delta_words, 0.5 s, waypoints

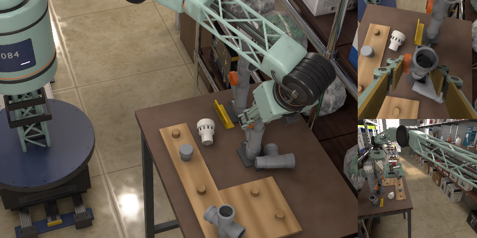R 226 1139 1088, -19 86 48, 94 1 35, 56. Camera 1309, 1 72 69, 100 -2 0

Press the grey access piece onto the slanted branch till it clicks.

R down 5 near 1 tipnear 1 cw 1 close 10
